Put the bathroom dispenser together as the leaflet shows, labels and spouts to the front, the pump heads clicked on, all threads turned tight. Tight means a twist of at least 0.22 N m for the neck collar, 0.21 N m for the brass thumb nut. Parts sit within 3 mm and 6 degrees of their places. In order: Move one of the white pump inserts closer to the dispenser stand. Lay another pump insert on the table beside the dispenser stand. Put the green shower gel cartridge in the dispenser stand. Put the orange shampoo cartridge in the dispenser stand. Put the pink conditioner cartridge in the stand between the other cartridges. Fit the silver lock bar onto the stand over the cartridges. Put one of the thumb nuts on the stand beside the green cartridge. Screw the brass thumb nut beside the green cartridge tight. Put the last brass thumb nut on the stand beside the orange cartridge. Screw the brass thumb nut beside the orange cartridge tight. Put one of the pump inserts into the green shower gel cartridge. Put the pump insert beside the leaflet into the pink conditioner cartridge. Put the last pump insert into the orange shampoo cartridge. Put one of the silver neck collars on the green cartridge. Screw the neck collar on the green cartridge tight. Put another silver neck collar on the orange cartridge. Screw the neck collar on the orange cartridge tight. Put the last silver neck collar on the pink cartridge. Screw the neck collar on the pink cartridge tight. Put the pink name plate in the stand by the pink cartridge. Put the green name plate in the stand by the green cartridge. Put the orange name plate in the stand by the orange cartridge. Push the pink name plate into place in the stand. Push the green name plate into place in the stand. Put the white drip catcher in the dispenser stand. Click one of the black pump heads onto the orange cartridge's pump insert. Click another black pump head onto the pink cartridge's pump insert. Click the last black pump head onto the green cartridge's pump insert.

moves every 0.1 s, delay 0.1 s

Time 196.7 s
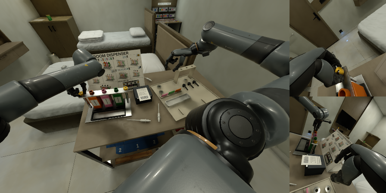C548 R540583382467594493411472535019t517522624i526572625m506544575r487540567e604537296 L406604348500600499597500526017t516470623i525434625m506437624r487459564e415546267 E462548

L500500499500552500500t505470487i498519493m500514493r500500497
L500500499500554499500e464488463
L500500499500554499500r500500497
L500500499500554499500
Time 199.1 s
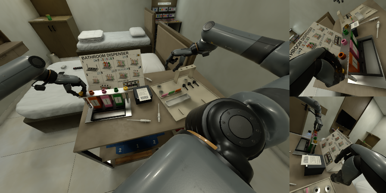C548 R540584382467594493411472536019t517522624i526572625m506544575r487540567e604537295 L405605348500600500424500436015t522469623i525433625m506440624r486458556e391550245 E462548

L503499498499526500500t497472488i498522492m500510495
L503499497499522500500
L503499497499514500500
Lt494472488
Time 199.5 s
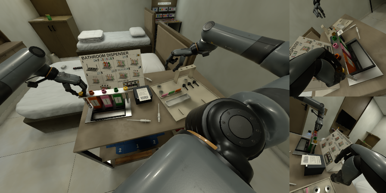C548 R540584382467594493411472536019t517522624i526572625m506544575r487540567e604537295 L405605348500600500406500466015t524469623i525433625m506441623r486458556e401552256 E462548

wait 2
Lt496482494i499513496m500505498
Lt499497499i500502499m500501499
Lt500501500i500499500m500499500
Lt500501500i500499500m500498500
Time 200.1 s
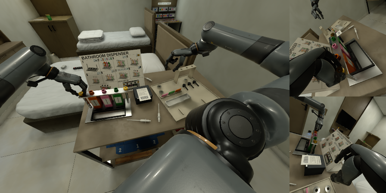C548 R540584382467594493411472536019t517522624i526572625m506544575r487540567e604537295 L405605348499600500406500467016t525469623i525432625m506441624r486458556e403552258 E462548

Lt499502500i500499500m500498500
L503499496499501499500t499502500i500498500m500497500
Lt497508500i501494499m500488500r500501503
Lt494508501i501494500m500486501r500502506
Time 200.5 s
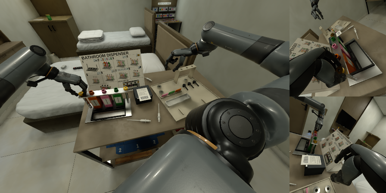C548 R540584382467594493411472536019t517522624i526572625m506544575r487540567e604537295 L405605348500600500405500468021t524472623i526430625m506439623r486458556e403552258 E462548

Lt494506501i500497500m500486501r500502508
L500500498i500501500m500495501
Lt498500500i500503500m500500501r500500505
Lt499500500m500503500
